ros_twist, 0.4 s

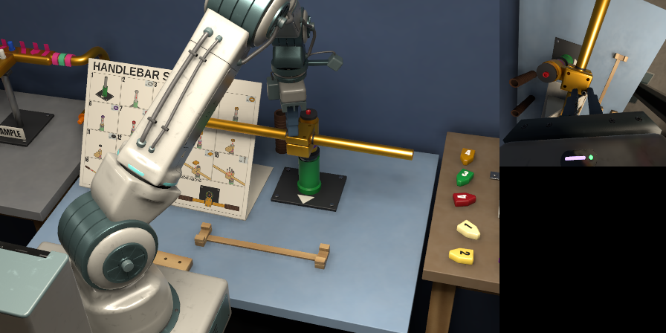R 577 -121 1009, 0 -1 -100, -92 -39 1, 17. Base. Camera -553 -461 1860, 73 28 -63, 31 -95 -6

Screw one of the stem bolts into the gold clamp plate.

twist: {linear: {x: -0.002, y: 0.000, z: -0.005}, angular: {x: 0.00, y: 0.02, z: 2.14}}
gripper: {position: 0.017}
cmd_vel: {linear: {x: 0.000, y: 0.000}, angular: {z: 0.000}}
